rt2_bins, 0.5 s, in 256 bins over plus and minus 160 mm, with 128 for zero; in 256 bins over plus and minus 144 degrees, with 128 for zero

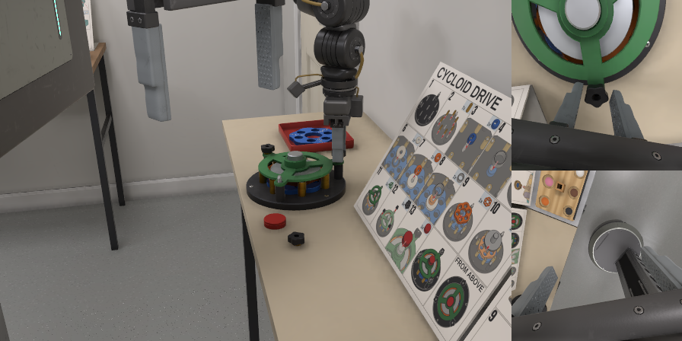R 395 -203 377, 0 0 -100, -66 -76 0, 110. L 505 444 71, 0 0 -100, 12 99 0, 36. Base. Camera 491 -701 511, -12 91 -38, 99 11 -5

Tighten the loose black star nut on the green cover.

0 128 128 128 128 128 128 0 128 129 128 128 128 128 255 128 128 128
